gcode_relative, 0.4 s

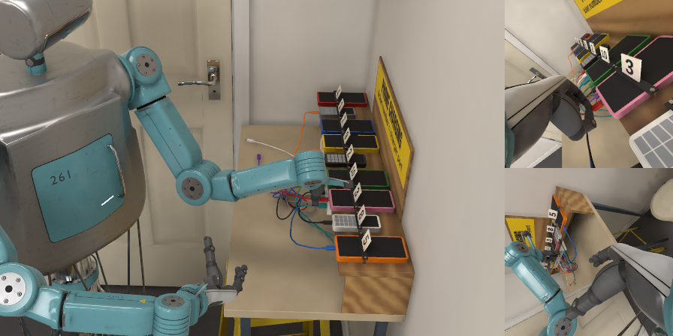R 431 123 201, -59 78 21, 35 48 -80, 96, tips 15 -12 123, 21 106 124, 4 106 125. L 405 484 134, 0 12 -99, 64 -77 -9, 0, tips 15 -39 106, 19 -52 109, 7 -45 63. Base. Camera 1106 -550 1072, -55 62 -56, 74 67 0

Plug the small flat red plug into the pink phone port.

T2 G91 G1 X1.0 Y1.5 Z-0.5 A0.0 B0.0 C0.0 S0.1
T2 M100 (thumb) -0.3 2.6 1.8
T2 M100 (index) -0.1 -1.2 1.2
